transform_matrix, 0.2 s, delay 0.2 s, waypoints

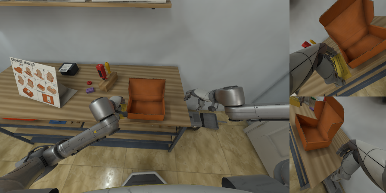R 517 -310 953, 7 4 -100, 88 47 8, 74, tips 11 6 134, 25 96 136, 6 96 135, -11 97 131. L 498 117 945, 5 -1 -100, -99 12 -5, 83, tips 10 -1 134, 25 -99 136, 7 -100 135, -11 -100 131. Base. Head -3 50. Camera 131 -5 1504, 64 -3 -77, -5 -100 0
right matrix: -0.473 0.878 0.069 0.517 0.881 0.472 0.035 -0.310 -0.002 0.078 -0.997 0.953; gripper: 0.074; thumb: 0.011 0.006 0.134; index: 0.025 0.096 0.136; middle: 0.006 0.096 0.135; ring: -0.011 0.097 0.131
left matrix: -0.124 -0.991 0.053 0.498 -0.992 0.124 -0.006 0.117 0.000 -0.053 -0.999 0.945; gripper: 0.083; thumb: 0.010 -0.001 0.134; index: 0.025 -0.099 0.136; middle: 0.007 -0.100 0.135; ring: -0.011 -0.100 0.131
base: 0.000 0.000 0.000
head: -0.051 0.871

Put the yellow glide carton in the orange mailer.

right matrix: -0.473 0.878 0.069 0.517 0.881 0.472 0.035 -0.309 -0.002 0.078 -0.997 0.953; middle: 0.006 0.097 0.135
left matrix: -0.124 -0.991 0.053 0.500 -0.992 0.124 -0.006 0.095 -0.001 -0.053 -0.999 0.942; gripper: 0.068; thumb: 0.010 -0.040 0.131; index: 0.024 -0.077 0.135; middle: 0.007 -0.089 0.135; ring: -0.011 -0.094 0.131
head: -0.053 0.871
